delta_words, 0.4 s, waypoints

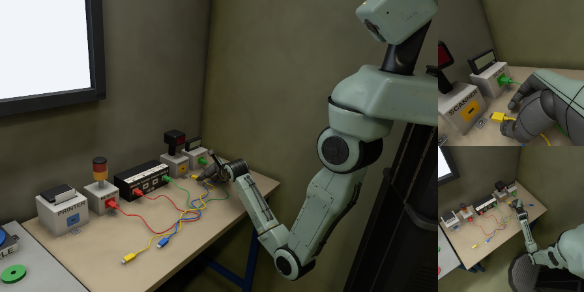R -7 640 1145, -68 67 30, 39 -1 92, 14, tips 19 33 149, 20 80 150, 8 52 89, -13 48 80. Base. Camera 666, 4 40 92, 99 -10 0

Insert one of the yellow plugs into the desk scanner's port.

R left 19 down 10 away 10 cw 4 close 6t501505500i501494500m500500500r500500500 B500500500
